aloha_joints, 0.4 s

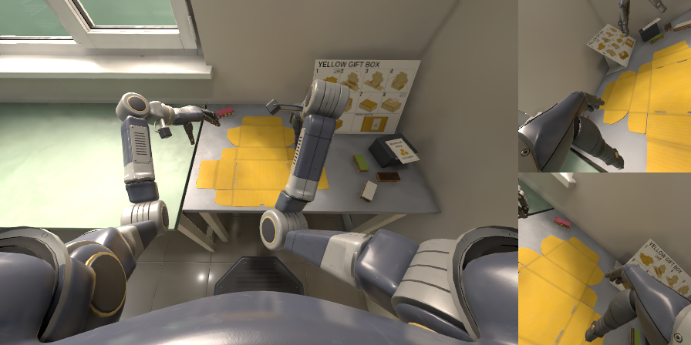R joints -44 45 41 104 -30 -98 -13, 526 -117 207, 0 0 -100, 100 0 0, 96, tips 15 -12 123, 21 106 124, 4 106 125, -13 107 122, -28 104 102. L joints 25 41 -13 73 54 -87 -56, 592 205 141, 14 -20 -97, -59 77 -24, 96, tips 15 12 123, 21 -106 124, 4 -106 125, -13 -107 122, -28 -104 102. Torso joints 578. Base. Head 0 58. Camera 103 1 644, 53 0 -85, 0 -100 0
[0.436, 0.717, -0.221, 1.276, 0.945, -1.518, -0.977, 1.00, 0.015, 0.012, 0.123, 0.021, -0.106, 0.124, 0.004, -0.106, 0.125, -0.013, -0.107, 0.122, -0.028, -0.104, 0.102, -0.771, 0.794, 0.712, 1.811, -0.521, -1.707, -0.219, 1.00, 0.015, -0.012, 0.123, 0.021, 0.106, 0.124, 0.004, 0.106, 0.125, -0.013, 0.107, 0.122, -0.028, 0.104, 0.102, 0.578, 0.000, 0.000, 0.000, -0.001, 1.014]

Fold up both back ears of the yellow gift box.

[0.263, 0.713, -0.037, 1.103, 0.994, -1.477, -1.219, 1.00, 0.015, 0.012, 0.123, 0.021, -0.106, 0.124, 0.004, -0.106, 0.125, -0.013, -0.107, 0.122, -0.028, -0.104, 0.102, -0.772, 0.791, 0.714, 1.812, -0.519, -1.705, -0.218, 1.00, 0.015, -0.012, 0.123, 0.021, 0.106, 0.124, 0.004, 0.106, 0.125, -0.013, 0.107, 0.122, -0.028, 0.104, 0.102, 0.579, 0.000, 0.000, 0.000, -0.001, 1.014]
